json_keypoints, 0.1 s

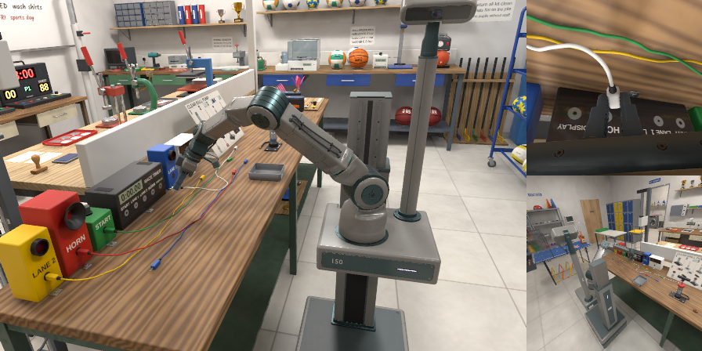R 13 -667 76, 21 -51 -84, 92 39 -1, 13. Base. Camera 1101 -26 618, -89 -25 -39, -26 97 -4
{"arm": {"points": [-12.1, -606.0, 176.8, -1.8, -673.1, 76.5, 28.2, -660.4, 76.4]}, "base": [0.0, 0.0, 0.000]}

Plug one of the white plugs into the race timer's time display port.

{"arm": {"points": [-21.9, -615.0, 174.3, -22.0, -682.2, 74.4, -2.3, -678.8, 74.1]}}
